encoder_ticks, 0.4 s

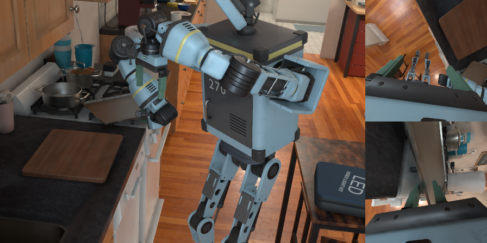R joints 104 23 -144 128 -94 107 115, 228 -349 33, -10 -90 -42, -4 -41 91, 32. L joints 116 9 -77 76 102 -109 70, 456 15 333, 0 0 -100, 0 -100 0, 110. Torso joints 510. Camera 1246 1122 876, -58 -69 -43, -78 62 6
3227,2314,412,3505,976,3270,3356,32,3363,2154,1173,2908,3211,812,2846,110,510

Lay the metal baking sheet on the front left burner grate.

3336,2395,511,3615,1005,3223,3312,32,3363,2154,1173,2908,3211,812,2847,110,510
